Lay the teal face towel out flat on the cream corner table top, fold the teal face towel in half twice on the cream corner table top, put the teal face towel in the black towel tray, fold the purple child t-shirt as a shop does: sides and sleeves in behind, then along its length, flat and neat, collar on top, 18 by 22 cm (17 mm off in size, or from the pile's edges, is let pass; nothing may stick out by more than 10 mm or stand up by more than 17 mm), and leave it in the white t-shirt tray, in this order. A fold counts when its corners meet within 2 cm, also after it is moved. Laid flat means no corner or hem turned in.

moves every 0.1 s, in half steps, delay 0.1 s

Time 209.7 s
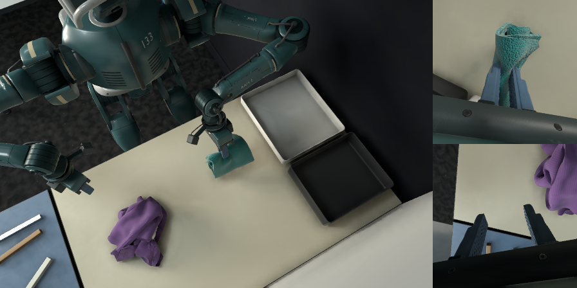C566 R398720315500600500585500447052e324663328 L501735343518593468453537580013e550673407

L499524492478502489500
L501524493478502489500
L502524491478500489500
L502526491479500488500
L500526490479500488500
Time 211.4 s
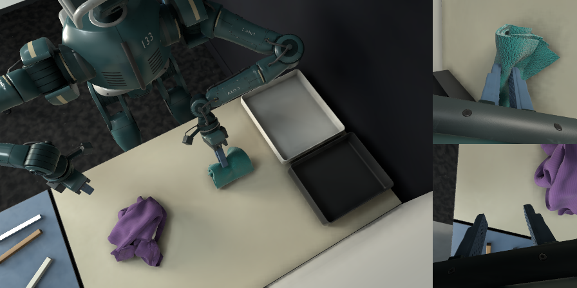C566 R398720315500600500585500447052e324663328 L501748339532573439463569562013e548685404

L496506507520500511500
L495506509521500512500
L496506507523500513500
L496508507524500512500
L495510506522500511500
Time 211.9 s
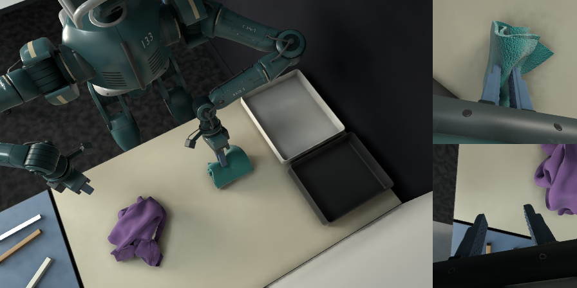C566 R398720315500600500585500447052e324663328 L501749341524586455456551574013e549682405

L495510506521500512500
L496510507521500512500
L496512507522500511500
L498514506522500511500
L497512503518500510500
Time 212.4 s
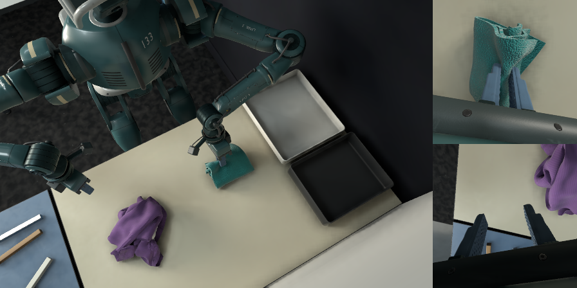C566 R398720315500600500585500447052e324663328 L499752343514595474452530582013e548681403

L497508503512500507500
hold
L499502502502500501500
hold
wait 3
L499498504512500505511
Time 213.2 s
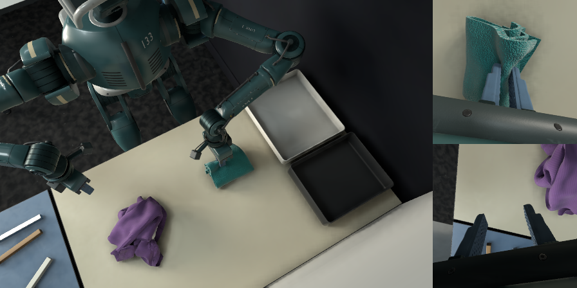C566 R398720315500600500585500447052e324663328 L499754343510598481451521584013e548682403

L498494509524500509529e495488488
L495492509525500513500e495486488
L494492511523500513533e496492492
L494492511518502510500e498504496
L494492511513502506521e498504496
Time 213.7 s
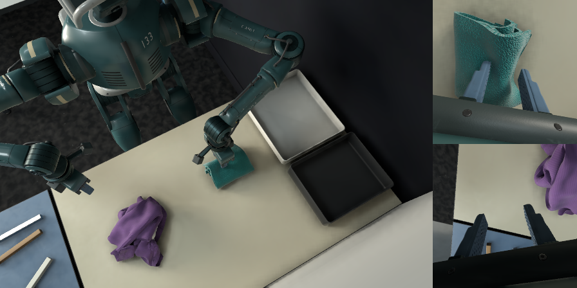C566 R398720315500600500585500447052e324663328 L498752345501600499450502586045e547680400

L495486509507500504500e500492497
L498472506502498501500
L499458504495494496500
R502500501500498500500 L499452504491488495500
R507500504500496500500 L500466503494486498500
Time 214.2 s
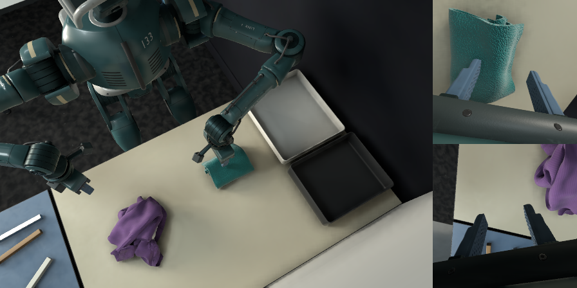C566 R398720315500600500585500447052e324663328 L497746347499600503448497586066e547677401

R515500507500492500497 L505482504498482499496
R525502513500486500500 L507488504500476500500
R533502517500482500500 L509484505500470500494
R537502521501482498500e534474481 L511484506500468500500
R542504522501482498500e541472479 L511486506500466500497
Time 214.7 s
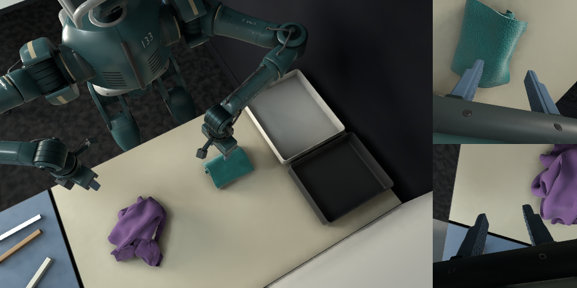C566 R404721318500600500590500456049e329660325 L498739349500600500432500573059e548674404

R546504523501480498500e542474478 L511486506500466500500
R546506523501478498497 L511488506500468500497
R548506524500478497500 L511490509501466498500
R549506525500478497496 L512490507501466498497
R552506525501476496500 L512492507500468500500
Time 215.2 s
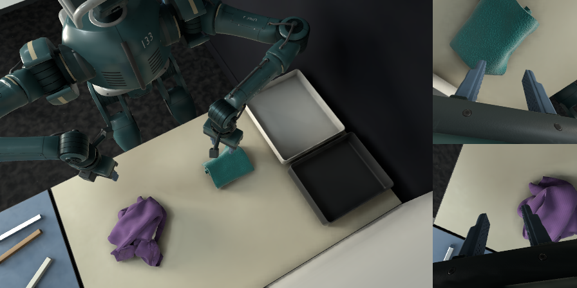C566 R416722324501600501597499474046e341653319 L501736351500600501412500548053e550673407

R555508525503476497500 L512494507499468502497
R556510526501476498500e567484482 L512494507500466500500e507492514
R560512528500474497496e570486485 L512496507500466500497e505490512
R562516528501474496500e572494485 L512498510500468500500
R566520526501474496500 L512498510500468500497
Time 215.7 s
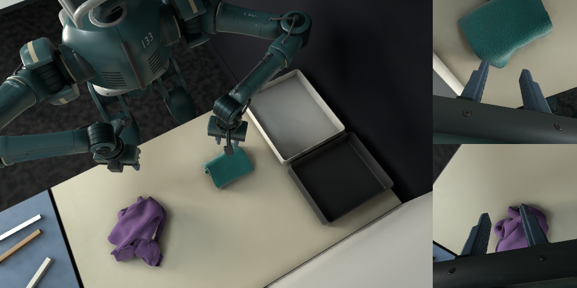C566 R431725331503600502600497498041e359650313 L505734353500600500401500517044e551672411

R570526529501472496500 L512498510500468500500
R571528530499470494495 L512498510500468500497
R574530530499470494500 L514498511500466500500
R577530530499472494497e585516500 L514498511500468500500
R577532530499472494500e586518506 L512498510500468500500
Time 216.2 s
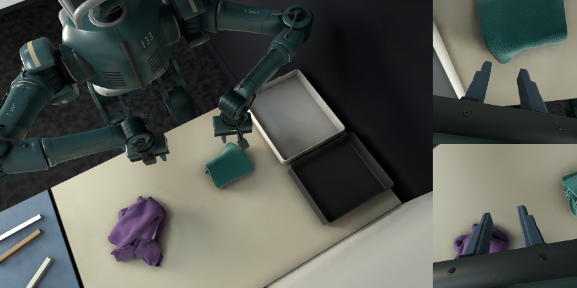C566 R451732339506600504597493525036e382652310 L508733356500600500401500486038e553672416

R574532530499472494500 L511500512500470500496
R559526523500476497500 L508500509500478500500
R541518516500484497500 L508500506500484500500
R522510508500492497500
L502500501500498500500
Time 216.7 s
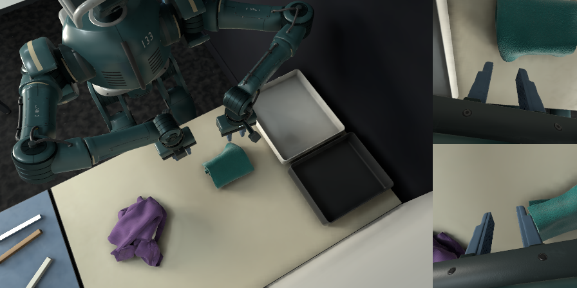C566 R468739346508600505588491546033e401658312 L511733358500600500407500462034e554672420

R500500500
hold
R497498500 L498500499
R488496495 L491502495500498500500
R478494492 L484504492500498500503
R465492486 L473506486500496500500
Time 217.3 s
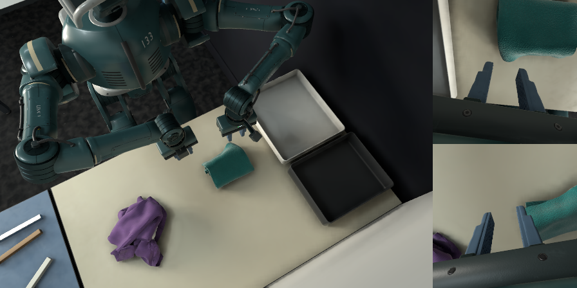C566 R468739346509599505588490547033e400658311 L511733358500600500408500461034e554672419

R454488483 L466510482
R451488480 L460514480500496500500
R451488480e445488494 L458516478500496500500
R453488482500502500500e446488497 L457520477500496500500
R454490480e443492497 L457520477500496500500
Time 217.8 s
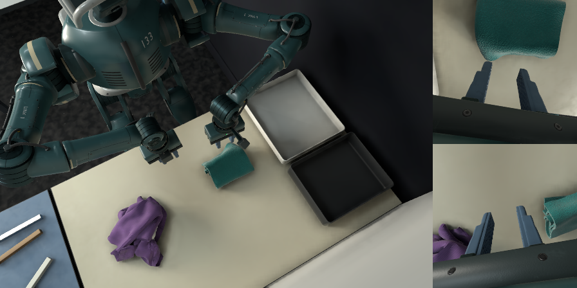C566 R458737342509599505588490547033e387656309 L502736354500600500409500458037e550673409

R457492480500500500500 L458522476500496500500e479500454
R460490482 L459524477499496502500e479504459
R464492483 L461526478499496502500
R469494484 L463530479
R473496488 L474538484500498500500
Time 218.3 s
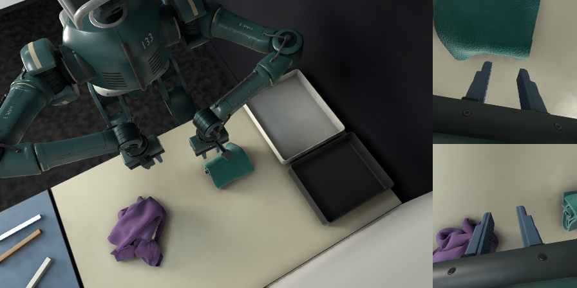C566 R445734337510599505588489547033e372655309 L489743347500600500411500454037e544675396

R481498492 L485546490
R491498495 L494552495
R495500496 L498552499
L498542499
L500528500
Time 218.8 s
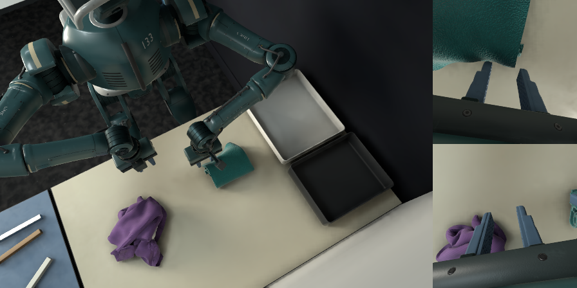C566 R440733334509599505588489547033e367656310 L485756344500600500412500453037e541682391

L500516500
R500500500
hold
hold
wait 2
L501498498500500500493
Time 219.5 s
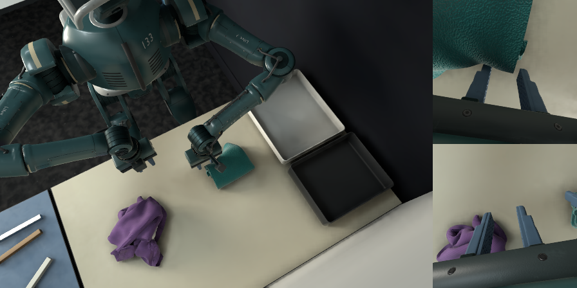C566 R440733334509599505588489547033e367656310 L485760344500600500412500453037e541684391

L503498500500500500485
hold
hold
hold
L500500500500500500490
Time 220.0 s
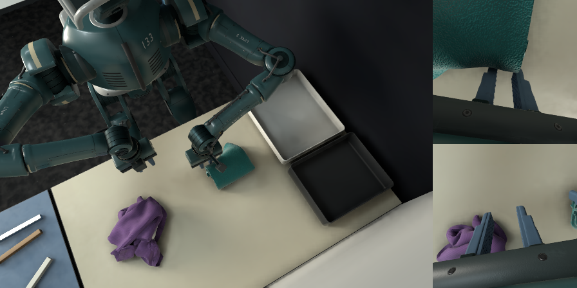C566 R440733334509599505588489547033e367656310 L485760344500600500412500453022e541684391

L500500500500500500490
hold
hold
L500500500500500500494
L500500500500500500494
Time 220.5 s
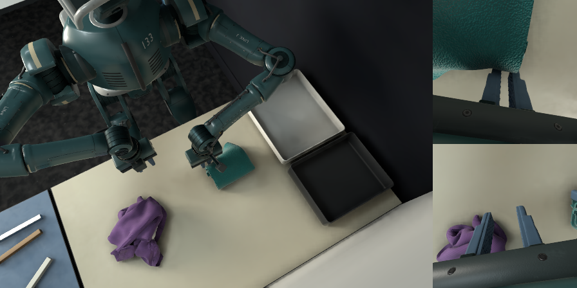C566 R440733334509599505588489547033e367656310 L485760344500600500412500453011e541684391

hold
hold
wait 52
L497498500500500500509
L493494499500500500515
L490488497
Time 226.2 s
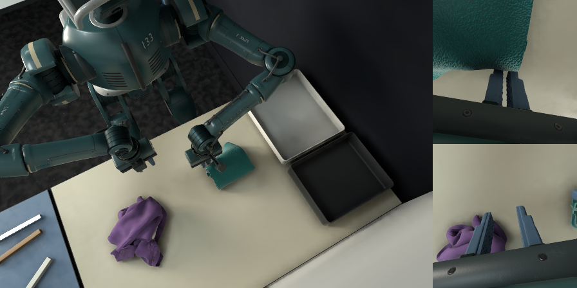C566 R440733334509599505588489547033e367656310 L485759344500600500412500453012e541684391

L487484497
L486484499
L487484500
L493490499e495486493
Le498488496
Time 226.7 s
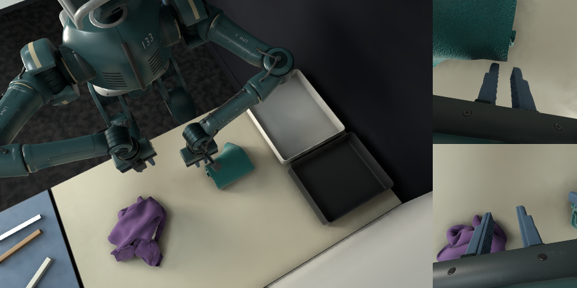C566 R440733334509599505588489547033e367656310 L482755343500600500412500453018e539683389

Re503494500
L500500500500500500500e500502500
Re501500498 Le502506501
hold
hold
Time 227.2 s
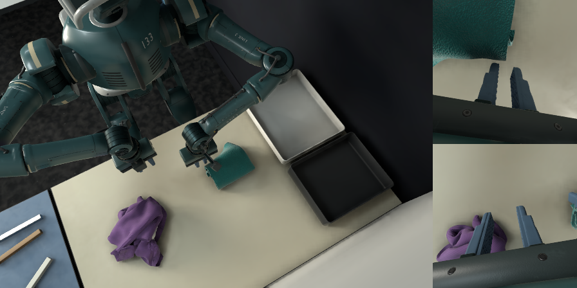C566 R440733334509599505588490547033e367656310 L481755343500600500412500453018e539681388

L502494501500506500503
L502484501500514500510
L503474500500524500500
L503468500500530500506
L503470500498532499500
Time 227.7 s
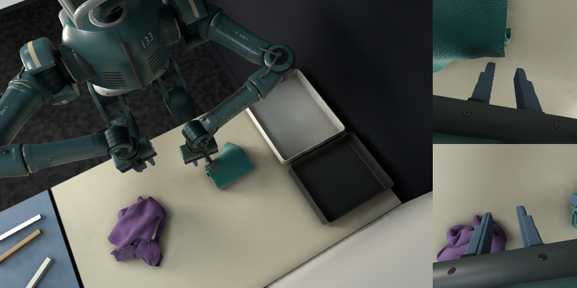C566 R440733334509599505588489547033e367656309 L482752343500600500407500462028e540680389

L504476501498532499503
L506484499500530500500
L506490499500530500503
L506494499501532498500
L506496499501532498500
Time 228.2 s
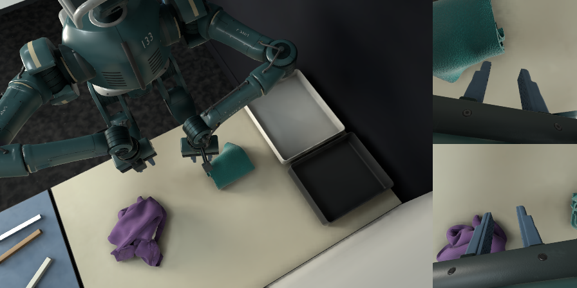C566 R440733334509599505588489547033e367656309 L483746343500600499400500495039e541677390

L505496497500532500500
L505496497500532500504e503490505
Re502494501 L507498498500530500500
L507498498500530500500
L507498498500532500500
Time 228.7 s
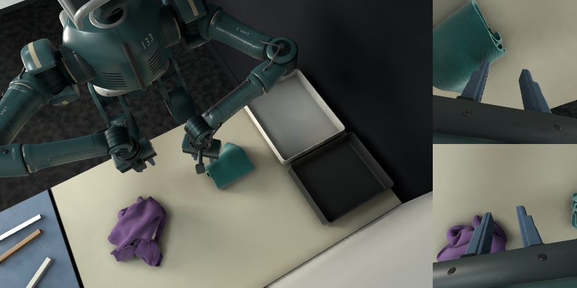C566 R440733334509599505588489547033e367656310 L485744343500600499403500525043e541675391

L507500498500532500503
L507496495500530500500
L508498496501530498500
L508498496500532500500
L508498496500532500500
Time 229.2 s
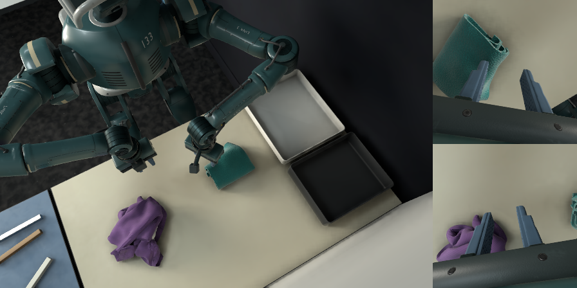C566 R440733334509599505588489547033e367655310 L487744342500600500415500553046e541675392

L508498496500530500500
L508498496500530500503
L509498495500532500500
L509500495500532500500
L511506496500530500500
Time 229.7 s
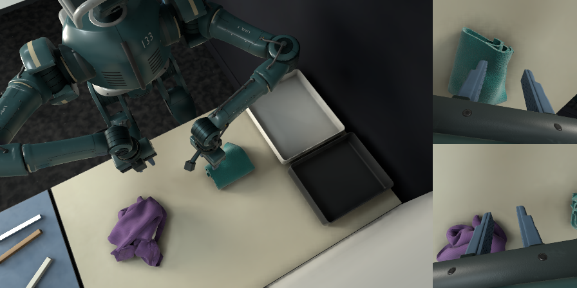C566 R440733334509599505588489547033e367655310 L489744341500600500435500576049e542675393

L511516496500528500500
L508532496500520500500
L507544498500512500500
L504542498500508500500
L503530500498504499500
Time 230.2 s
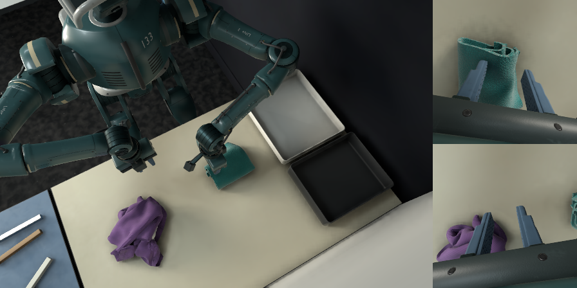C566 R440733334509599505588489547033e367655310 L492751340500600500452500588049e543679393

L500516500
hold
hold
L500500500500500500491
hold
hold
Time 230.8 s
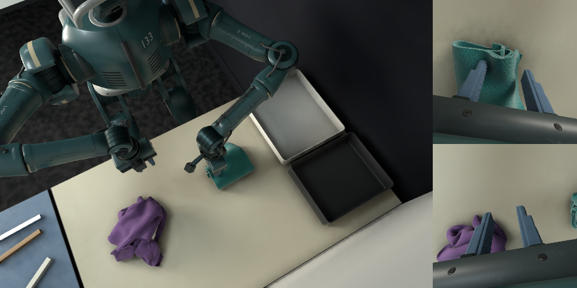C566 R440733334509599505588489547033e367655310 L492754340500600499453501588049e542681393

hold
L502500501500500500497
hold
L500500500
L500500500502500501490
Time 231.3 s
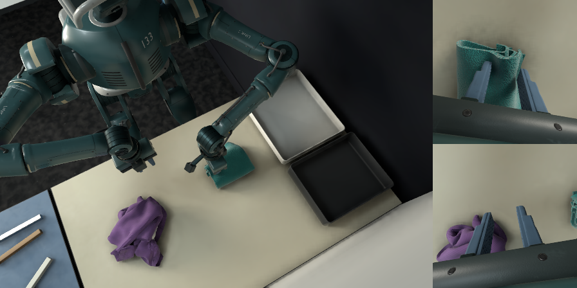C566 R440733334509599505588489547033e367655310 L492754340500600499453501588038e543681393

L500500500502500501490
hold
hold
L500500500500500500490
L500500500500500500490
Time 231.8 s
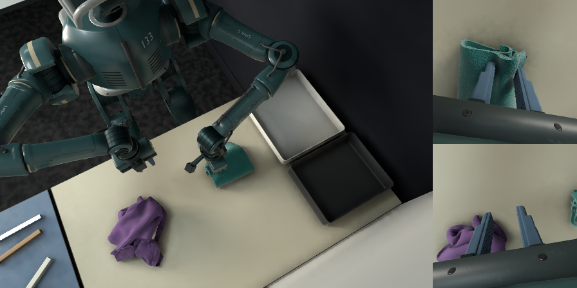C566 R440733334509599505588489547033e367655310 L492754340500600500453500588028e543681393

hold
hold
L500502500500500500491
hold
hold
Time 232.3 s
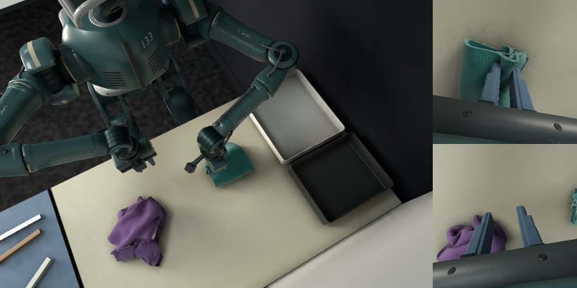C566 R440733334509599505588489547033e367655310 L492754340500600500453500588014e543681393

hold
L500500500500500500493
hold
L500500500500500500494
L500500500500500500494
L500500500500500500494
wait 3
L497490503503500500500
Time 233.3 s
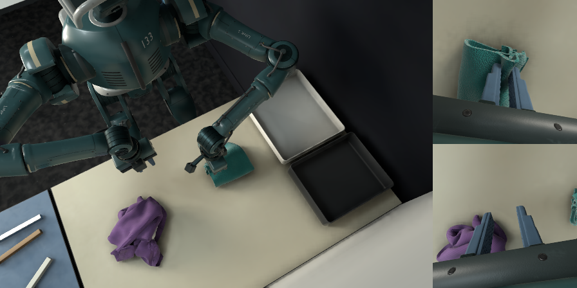C566 R440733334509599505588489547033e367655310 L492754340500600500453500588012e543681393

L495480506504500501500e500486497
Re500500500 L491470514509502505500e500480500
L485468524516502508500
L481480536521500512500
L476494545524500512500
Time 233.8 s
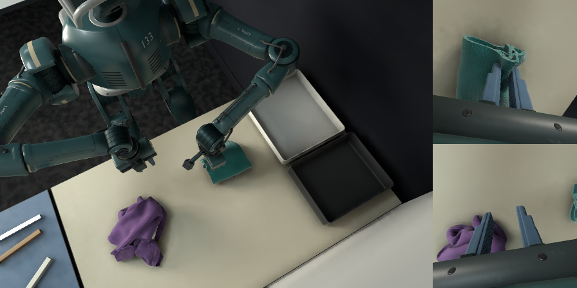C566 R440733334509599505588489547033e367655310 L490748344495599509454490588012e542678393

L475500549524500512500
L473500548524500512500
L479500537518500510500
L486500527512500507500
L493500515507500504500
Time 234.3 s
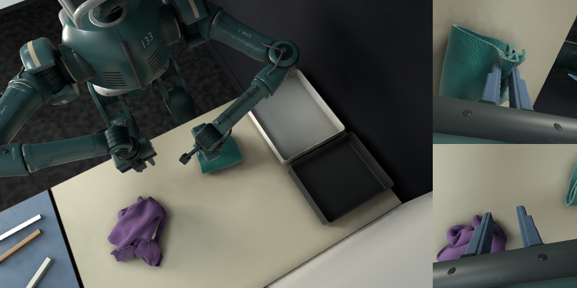C566 R440733334509599505588489547033e367655310 L483748356485595528456468584012e543681393

hold
hold
hold
hold
R503502505502502494500
R508504512507502488497
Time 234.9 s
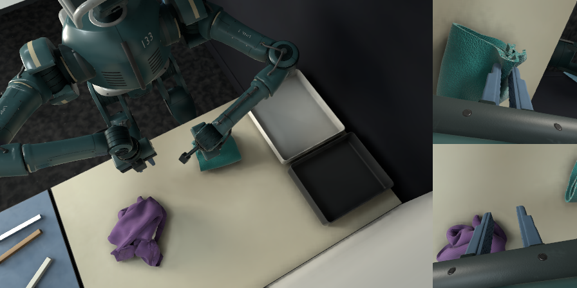C566 R440733334510599505588489546033e367655310 L483748357485594530456466583012e543681393

R513508519511504480500
R519510524516506474500
R522512526517506473500
R524514528517504473500
R525514529517504473500
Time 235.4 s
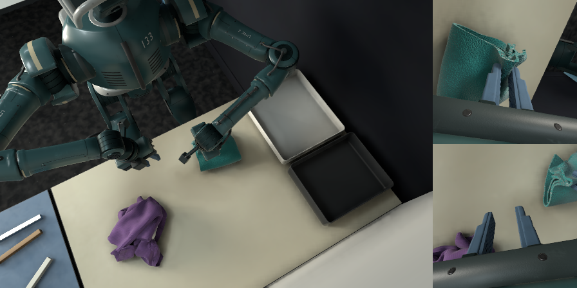C566 R445736340531594517585465539030e360662309 L483748357485594530456466583012e543681393

R525514529517506473500
R525516529517506473500
R527516530516506474500e491532498
R530518530519506474500
R531518531519504474500
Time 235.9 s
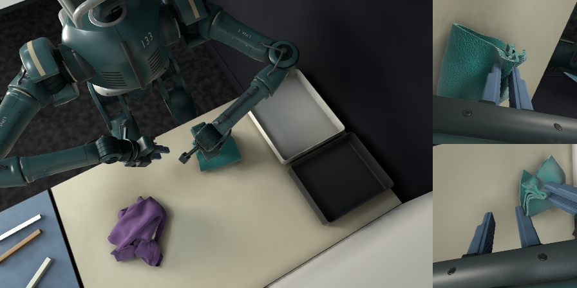C566 R452739348552581527576441529030e356672308 L483748357485594530456466583012e543681393

R534520531519504474500
R534520531518504476500
R528516526515504482500
R519512518511504486500
R510506510506502492500
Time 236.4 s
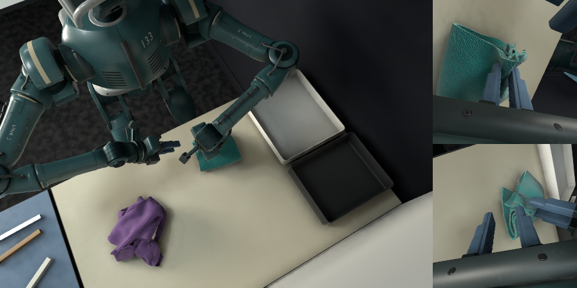C566 R461745356571560538560421513030e357686308 L483748357485594530456466583012e543681393

hold
hold
hold
L500500500505500504500
L500498500511500506500
L500496500516500508500
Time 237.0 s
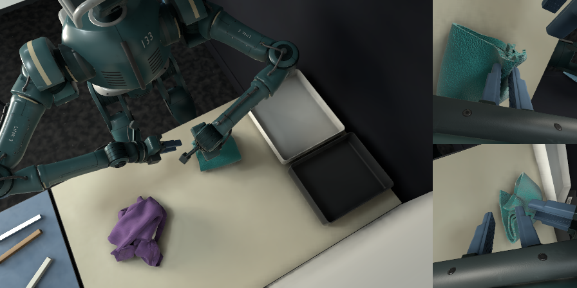C566 R462745357572558538558420511030e357689308 L483748357484594531456465583012e543681393

L500496500521500512500
L500496500523500513500
L500494500522500511500
L500494500522500511500e489506485
L500496500523500513500
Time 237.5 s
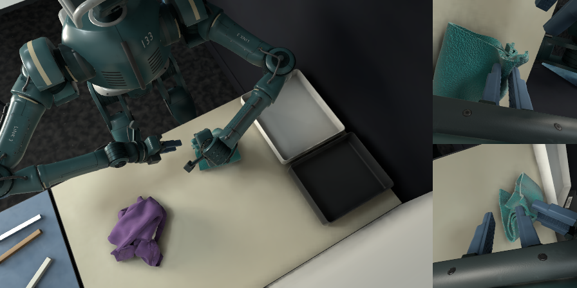C566 R462745357572558538558420511030e357689308 L483746357474584548461445574012e540685390

L501496498523500513500
L500496500522500511500
L500496500516500508500
L500496500511500506500
L500498500507500504500
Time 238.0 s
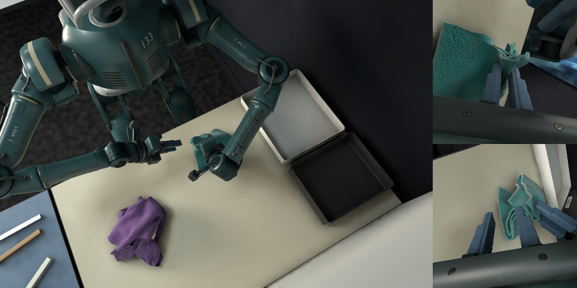C566 R462745357572558538558420511030e357689308 L483745357466569563468428561012e537689386

hold
hold
hold
R507498501
R516496503498500499497
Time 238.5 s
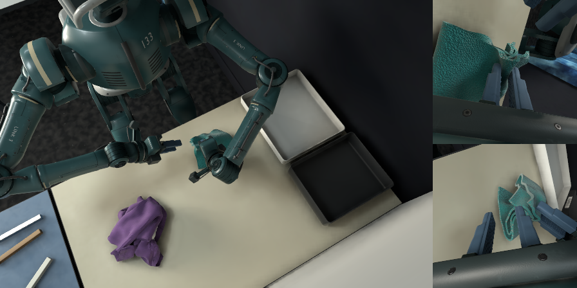C566 R462745357572558538558420511030e357689308 L483745357465567566469426559012e536690385

R523494506
R529492509501500498497
R531490510
R531490507
R525492508
